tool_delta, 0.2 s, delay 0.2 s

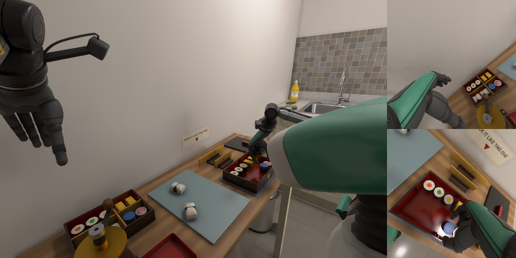R 284 416 705, 31 90 -29, -66 43 62, 27, tips 15 18 124, 15 76 125, 6 44 74, -10 40 66, -21 39 59. L -266 139 312, -1 100 1, 66 1 -75, 96, tips 15 12 123, 21 -106 124, 4 -106 125, -13 -107 122, -28 -104 102. Camera 488, -2 34 94, 100 5 0

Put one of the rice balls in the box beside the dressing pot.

R559528477493509523501t500499500i500501500m500500500r500500500l500500500 L500499500
